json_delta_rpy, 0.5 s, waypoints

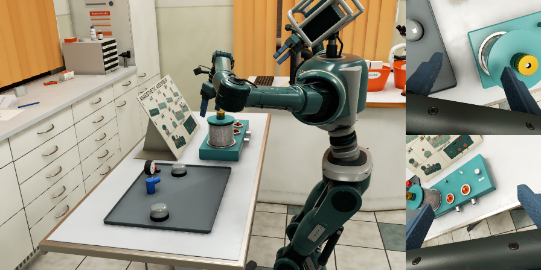R 287 -315 333, 67 32 -67, 4 -92 -39, 110. L 437 165 217, 29 -11 -95, -32 -95 1, 78. Base. Camera -91 1487 659, 37 -86 -35, -93 -38 -4

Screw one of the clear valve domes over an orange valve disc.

{"right": {"position": {"x": 0.1, "y": 0.1, "z": 0.1}, "rotation": {"roll": -0.1, "pitch": 0.0, "yaw": 0.0}}, "left": {"position": {"x": 5.5, "y": 198.2, "z": -56.4}, "rotation": {"roll": 1.8, "pitch": 8.3, "yaw": 31.3}}}
